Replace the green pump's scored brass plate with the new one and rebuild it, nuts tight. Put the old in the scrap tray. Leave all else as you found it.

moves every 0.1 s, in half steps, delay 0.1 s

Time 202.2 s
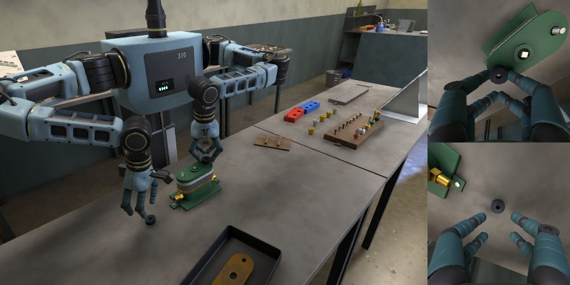C528 R452620383489599502481500402037t519473631i519527631m481527631r481473631e385544374 L495607426502599511401500516022t518519631i519481631m481494626r481504626e552550471

L517498493500646500500
L516496488500648500500
L513496485500646500500
L507498483500648500500
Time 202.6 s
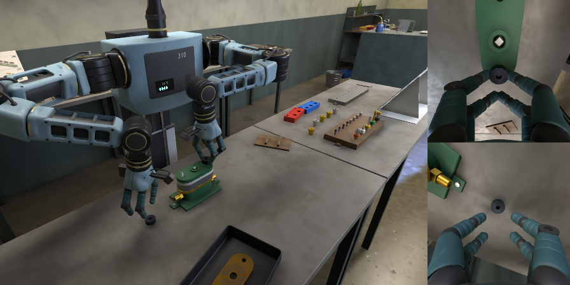C528 R452620383489599502481500402037t519473631i519527631m481527631r481473631e385544374 L499607424510599506449500586022t518519631i519481631m481494626r481504626e551547470

L503498482500646500500
L499496481500646500500
L495496482500640500500t500482493i501529486m500515491r500485491
L493496488500606500500t500494498i500510496m500505497r500495497
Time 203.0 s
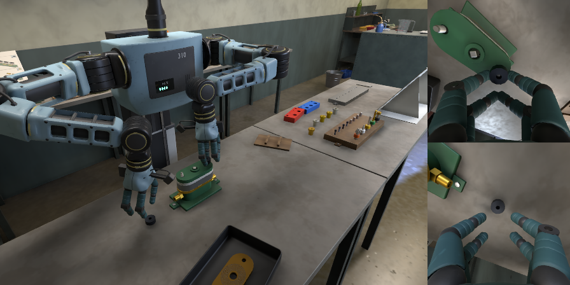C528 R452620383489599502481500402037t519473631i519527631m481527631r481473631e385544374 L499607420511599497532500595022t518519631i519481631m481494626r481504626e552545470

L495496494500564500500t500501500i500499500m500499500r500501500
L498498499500522500500t500503500i500497500m500497500r500503500
L501498504500490500500t500504500i500495500m500495500r500505500
L503498511500442500500t500507500i500493500m500488503r500514503
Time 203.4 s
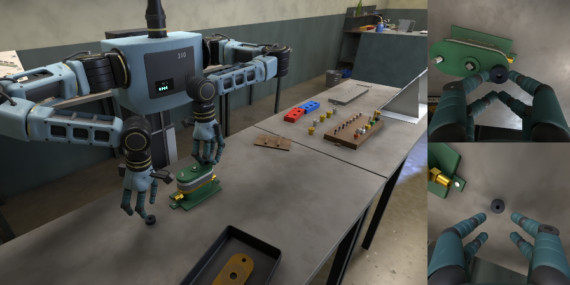C528 R452620383489599502481500402037t519473631i519527631m481527631r481473631e385544374 L498607419510599494555500584028t518522631i519478631m481491627r481507626e552544471

L505500518500400500500i500496500m500487504r500515504
L504500522499370502500t500501500m500488503r500514504
L501500523500360500500m500492502r500509502
L497500522500356500500m500495501r500506501
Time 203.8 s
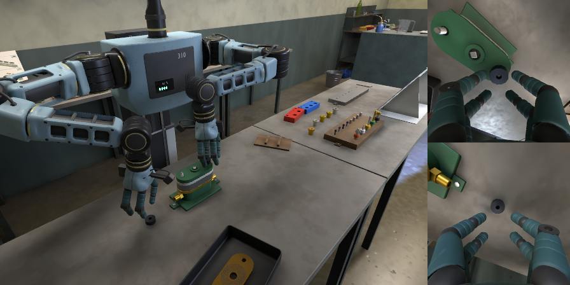C528 R452620383489599502481500402037t519473631i519527631m481527631r481473631e385544374 L499607422511599501491500600036t518526631i519474631m481478630r481522630e551545470

L492500520498356499500
L488498519498356499500
L485498516498356499500m500499500
L483500514500356500500m500499500
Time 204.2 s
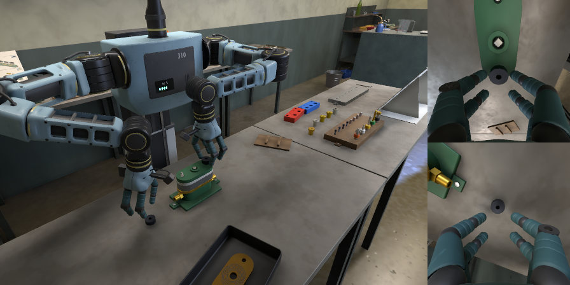C528 R452620383489599502481500402037t519473631i519527631m481527631r481473631e385544374 L497607425507599509419500558035t518525631i519474631m481475631r481525631e551548470

L482500511500356500500
L480498504500356500500
L479498502500356500500
L480500496498356499500
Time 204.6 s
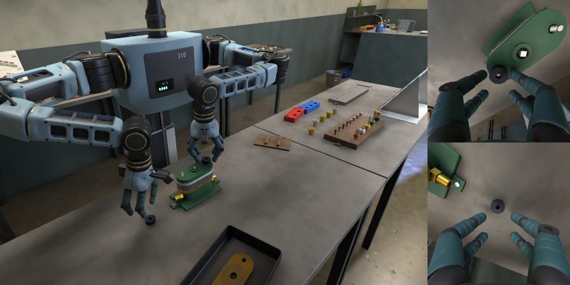C528 R452620383489599502481500402037t519473631i519527631m481527631r481473631e385544374 L493607426498599511403500476035t518525631i519474631m481475631r481525631e552550471

L483500493498356499500e502522507
L486500490498356499500e502520507
L488500486499356502500
L493500483500358500500
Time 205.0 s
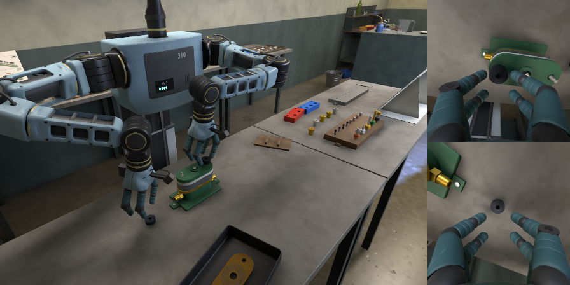C528 R452620383489599502481500402037t519473631i519527631m481527631r481473631e385544374 L491607424491599505454500411035t518525631i519474631m481475631r481525631e552553472

L495498482500358500500
L501498484498356499500
L505498485498356499500
L510500486498356499500
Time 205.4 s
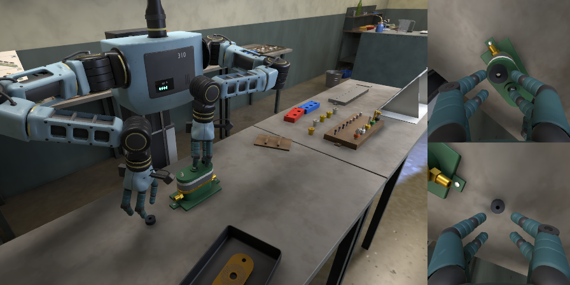C528 R452620382489599502481500402037t519473631i519527631m481527631r481473631e385544374 L490607420491599496537500407035t518525631i519474631m481475631r481525631e553555473

L512500487498364501500t500494500i500506499m500506500r500495500
L509500492498398501500t500490500m500510500r500490500
L506498495500438500500t500495500i500506500m500507500
L502498501t501500500i500505500m500505500r500496500
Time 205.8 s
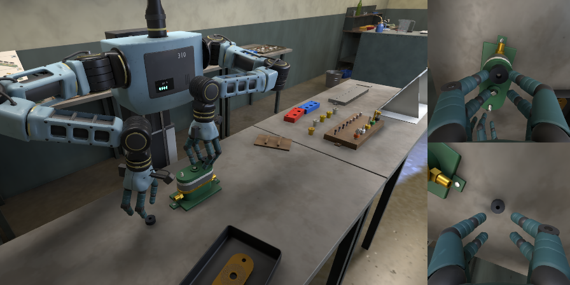C528 R452620383489599502481500402037t519473631i519527631m481527631r481473631e385544374 L492607418495599490586500449026t518520632i519478631m481482631r481518631e553556473

Lt500498499i500501500m500501500
Lt500489496i500514495m500513495r500489495
Lt500480492i500525488m500525488r500476488
Lt500475488i500533482m500531482r500469482
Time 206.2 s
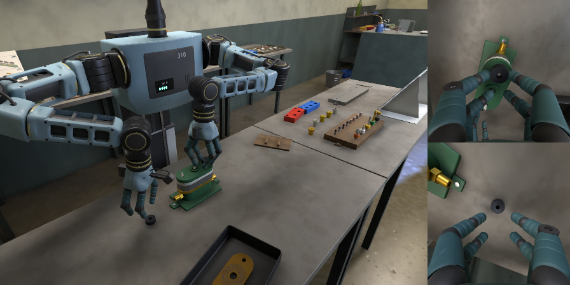C528 R452620382489599502481500402037t519473631i519527631m481527631r481473631e385544374 L492607418495599491588500452023t518519631i519480631m481492628r481509627e552556473

L499498504500508500500t500473487i500537479m500526483r500473483
L493498508500546500500t500471485i500540475m500526481r500474482
L490496514500592500500t500471484i500541473m500527480r500473480
L488498519500626500500
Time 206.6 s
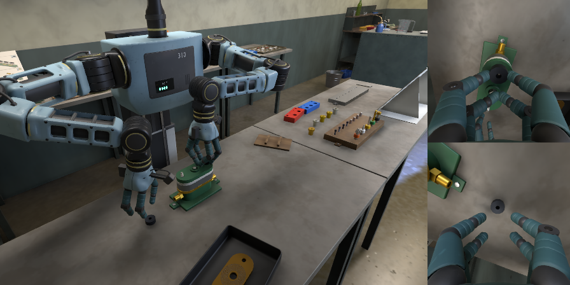C528 R452620382489599502481500402037t519473631i519527631m481527631r481473631e385544374 L492607418493599492575500433021t518518630i519481630m481495626r481505626e553556473

L489498522500638500500
L493496523500640500500
L497496524500642500500
L503496524500642500500
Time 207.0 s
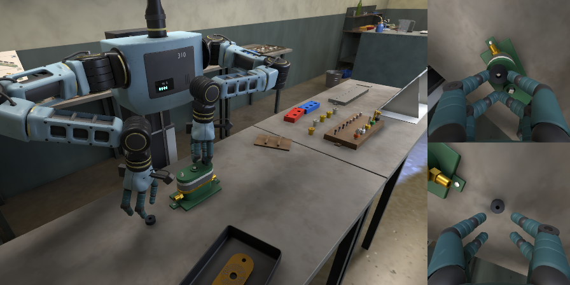C528 R452620382489599502481500402037t519473631i519527631m481527631r481473631e385544374 L490607421490599500501500400021t518518630i519481630m481495626r481505626e553554473

L508496523500642500500
L511496520500642500500
L515496519500642500500
L519496514500642500500
